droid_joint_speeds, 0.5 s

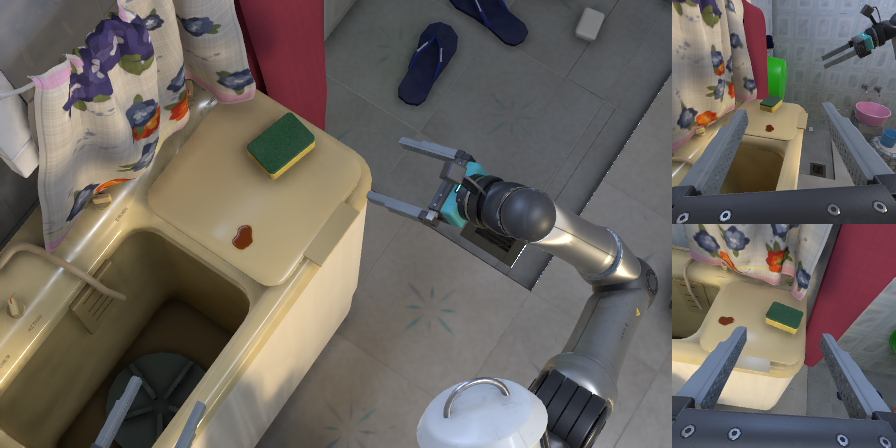R joints -5 57 46 137 -115 86 15, 383 -361 215, 85 1 -52, 6 -100 8, 80. L joints 41 43 -16 102 -62 65 -39, 444 75 246, 20 -97 -10, -97 -21 12, 80. Torso joints 133. Camera 136 180 1664, 17 -28 -94, -83 -56 1

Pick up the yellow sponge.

[0.56, 0.59, -1.35, -0.23, -0.64, -0.21, 1.18, 0.00, 0.01, 0.00, 0.00, 0.00, 0.00, 0.00, 0.00, 0.00, -0.002]
